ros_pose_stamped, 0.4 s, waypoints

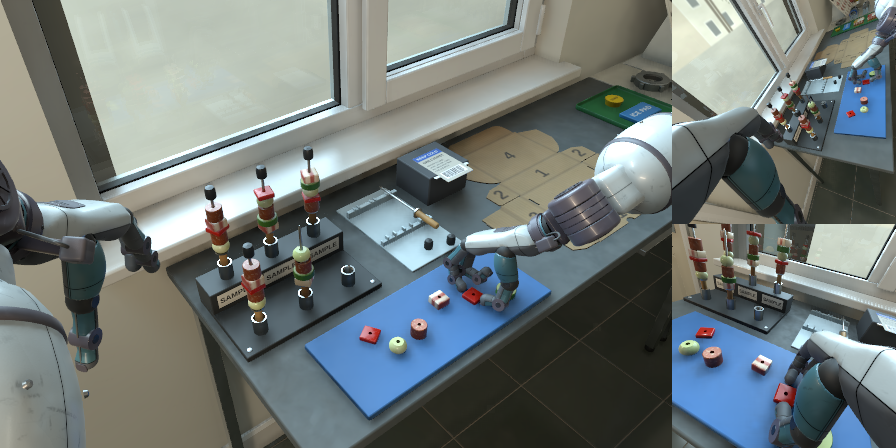R 527 -152 812, 2 34 -94, 100 -9 -1, 18, tips 24 30 133, 26 82 135, 9 54 93. L 693 384 1117, 0 0 -100, -54 84 0, 119, tips 22 14 152, 30 -130 154, 6 -130 154. Base. Camera 207 548 1576, 53 -57 -62, -75 -66 -3
right_pose: {position: {x: 0.5268, y: -0.1521, z: 0.8117}, orientation: {x: -0.727, y: -0.664, z: -0.126, w: 0.119}}
right_gripper: {position: 0.0179}
right_thumb: {thumb_x: 0.0240, thumb_y: 0.0301, thumb_z: 0.1334}
right_index: {index_x: 0.0256, index_y: 0.0823, index_z: 0.1354}
right_middle: {middle_x: 0.0088, middle_y: 0.0544, middle_z: 0.0931}
left_pose: {position: {x: 0.6932, y: 0.3839, z: 1.1174}, orientation: {x: 0.280, y: -0.960, z: 0.000, w: 0.001}}
left_gripper: {position: 0.1190}
left_thumb: {thumb_x: 0.0215, thumb_y: 0.0135, thumb_z: 0.1519}
left_index: {index_x: 0.0299, index_y: -0.1297, index_z: 0.1536}
left_middle: {middle_x: 0.0058, middle_y: -0.1302, middle_z: 0.1545}
base: {forward: 0.0000, left: 0.0000, turn_left: 0.000}

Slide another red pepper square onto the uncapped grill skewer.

right_pose: {position: {x: 0.5267, y: -0.1521, z: 0.8165}, orientation: {x: -0.727, y: -0.664, z: -0.126, w: 0.119}}
right_gripper: {position: 0.0131}
right_thumb: {thumb_x: 0.0241, thumb_y: 0.0319, thumb_z: 0.1325}
right_index: {index_x: 0.0263, index_y: 0.0785, index_z: 0.1345}
right_middle: {middle_x: 0.0088, middle_y: 0.0544, middle_z: 0.0932}
left_pose: {position: {x: 0.6933, y: 0.3839, z: 1.1172}, orientation: {x: 0.280, y: -0.960, z: 0.000, w: 0.001}}
base: {forward: -0.0001, left: 0.0002, turn_left: 0.000}
